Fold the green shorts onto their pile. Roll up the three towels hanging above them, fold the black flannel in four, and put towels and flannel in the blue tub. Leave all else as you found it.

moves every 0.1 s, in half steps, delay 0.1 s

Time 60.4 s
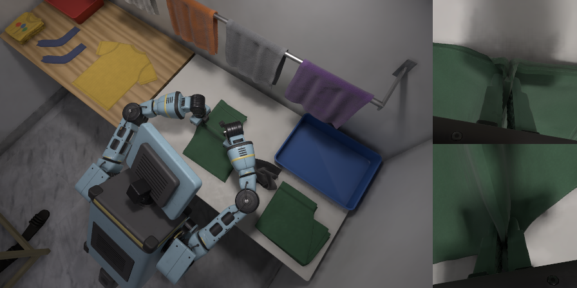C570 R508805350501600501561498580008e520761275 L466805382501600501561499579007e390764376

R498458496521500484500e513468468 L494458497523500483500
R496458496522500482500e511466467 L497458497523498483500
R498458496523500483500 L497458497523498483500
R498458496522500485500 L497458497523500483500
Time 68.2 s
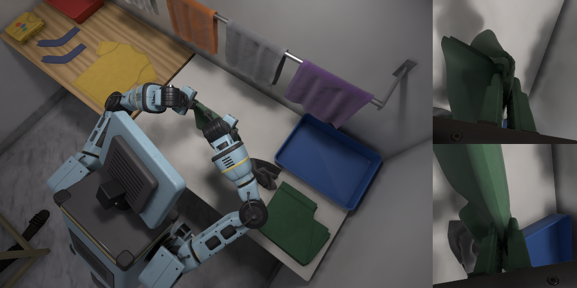C570 R507745348530587540553450569008e521723261 L465746380531587539553450569007e382736373

R500500500e500490497 Le496488499
R500500500500500500500e501486496 Le493486499
R501502499e501486496 Le493488499
Re501482493 L500502500e490484499
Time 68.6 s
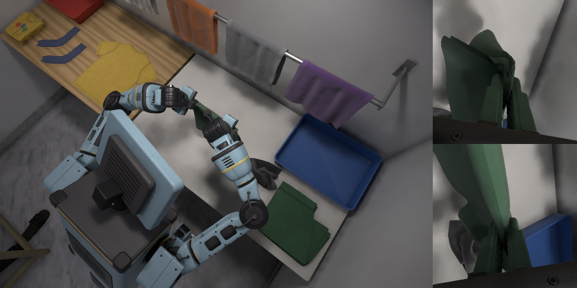C570 R507745348530587540553450569008e521721260 L465745380531587539553450569007e381734373

Re501480493 Le489482498
R500502500e500478492 Le489480498
Re498480493 Le490482496
Re498480493 Le488482495
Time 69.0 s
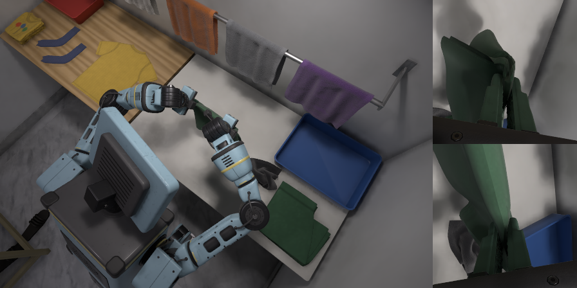C570 R507746348530587539553451569008e521717259 L465746380530587539553451569007e379730373

Re497474492 L499498501e487474493
R500504497e495476490 Le488476492
Re494474489 Le488476489
Re491470489 L500502500e488470486
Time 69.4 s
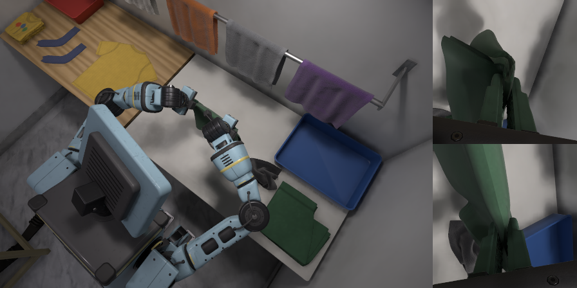C570 R507746348530587539553450569008e520713258 L465746380531587539553450569007e377726371

Re488470489 L500502500501500501500e487468485
R500502500e485470489 Le487468482
Re483470489 L497502500e486468479
R499500499e478468488 Le486466476
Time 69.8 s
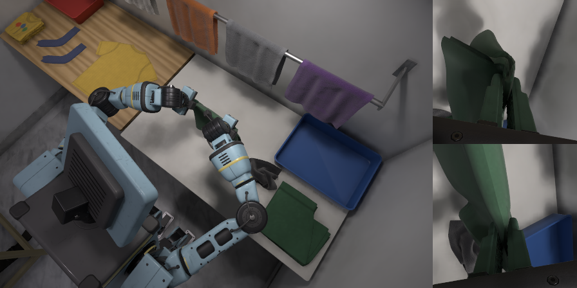C570 R507746348530587539553450569008e518706255 L465746380530587539553450569007e375720368

R499500499e480474489 L500502500e491472478
Re483480492 L500500500e494478483
R501504499e488488495 Le495486487
R501498499e491490495 L500496500
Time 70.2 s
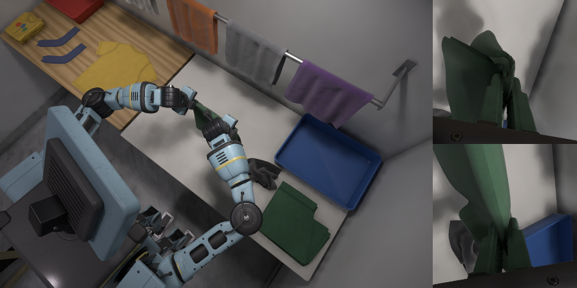C570 R507746348530587539553450569008e513700253 L465746380530587539553451569007e372713363

R500494500e496492496 L500494500501500499500
R500496500 L499496501
hold
hold
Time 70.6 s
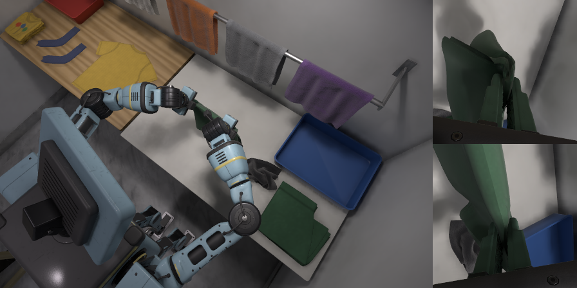C570 R507746348530587539553451569008e512699253 L465746380530587539553451569007e372712362

hold
hold
hold
hold
